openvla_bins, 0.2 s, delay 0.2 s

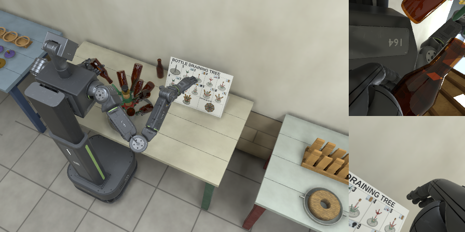R 79 -174 1764, 39 12 91, 57 -81 -14, 81, tips 12 -10 103, 17 88 105, 4 89 105, -10 90 103, -24 88 86. L -424 -272 1788, 71 -17 -69, 35 -76 55, 39, tips 13 -13 104, 17 -64 105, 3 -65 105, -10 -67 102, -23 -67 92. Base. Camera 1727, -1 -54 -84

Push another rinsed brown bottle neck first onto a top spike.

128 128 128 128 128 128 255 128 128 128 128 128 128 128 128 128 128 128 128 128 128 128 130 131 130 128 128 128 76 128 128 128 128 128 128 128 128 128 128 128 128 128 128 128 128 128 128
